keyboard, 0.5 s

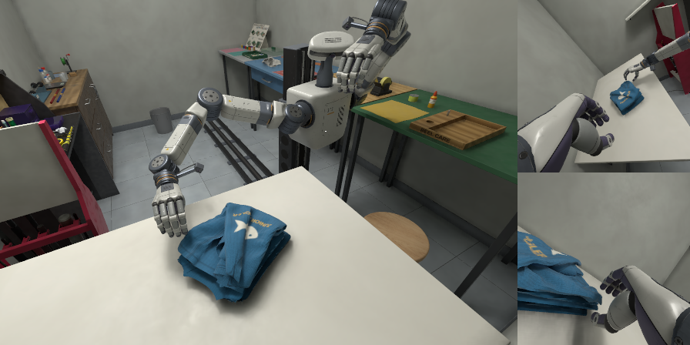R -223 491 442, 26 71 -65, 26 -70 -67, 45, tips 15 17 125, 21 77 125, 4 77 125, -12 78 121, -28 80 109. L 233 219 696, -17 97 -19, 68 25 69, 22, tips 15 -28 124, 21 -66 125, 4 -65 125, -13 -67 121, -28 -68 109. Base. Camera 1362, -3 58 81, 100 5 0

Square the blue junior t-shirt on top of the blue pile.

R> w11 i7 q5 j3 z18 thumb 0 -6 0 index 0 6 0 middle 0 6 0 ring 0 6 0 little 0 7 0
